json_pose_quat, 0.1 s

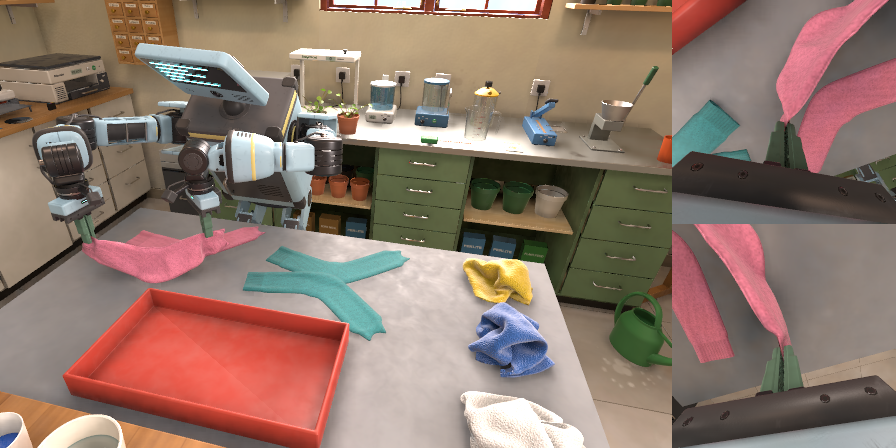R 626 -201 907, 1 0 -100, 100 -9 1, 3. L 523 74 907, 1 0 -100, -66 -75 -1, 2. Base. Camera 1354 598 1476, -85 -18 -50, -22 97 2
{"right": {"position": [0.626, -0.201, 0.907], "rotation": [0.001, 0.740, 0.673, 0.004], "gripper": 0.003}, "left": {"position": [0.523, 0.074, 0.907], "rotation": [0.003, -0.936, 0.351, -0.002], "gripper": 0.002}, "base": [0.000, 0.000, 0.000]}

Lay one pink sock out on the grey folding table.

{"right": {"position": [0.605, -0.185, 0.924], "rotation": [0.001, 0.749, 0.663, 0.004], "gripper": 0.000}, "left": {"position": [0.502, 0.091, 0.924], "rotation": [0.001, -0.942, 0.335, 0.002], "gripper": 0.000}}
